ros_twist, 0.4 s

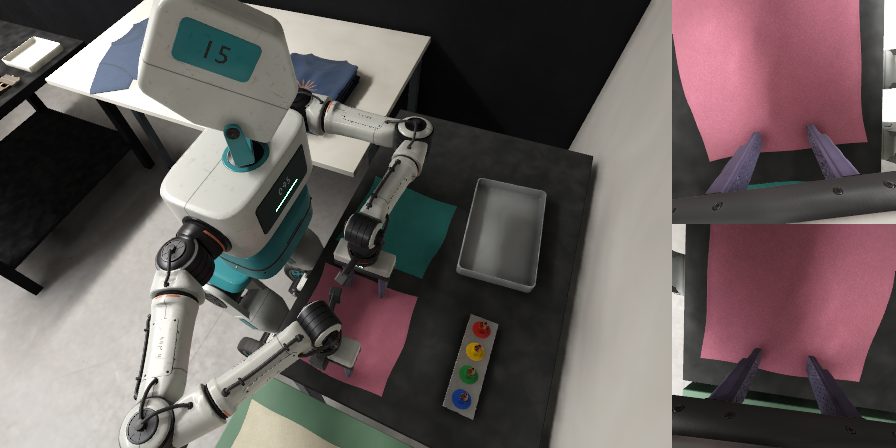R 364 -253 14, 0 0 -100, 100 2 0, 70. L 360 -51 14, 0 0 -100, -100 -2 0, 70. Base. Camera 546 -437 945, -30 47 -83, 90 43 -8

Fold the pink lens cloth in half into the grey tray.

right_twist: {linear: {x: 0.000, y: 0.000, z: -0.008}, angular: {x: 0.00, y: 0.00, z: 0.00}}
right_gripper: {position: 0.063}
left_twist: {linear: {x: 0.000, y: 0.000, z: -0.008}, angular: {x: -0.02, y: 0.01, z: 0.00}}
left_gripper: {position: 0.063}
cmd_vel: {linear: {x: 0.000, y: 0.000}, angular: {z: 0.000}}
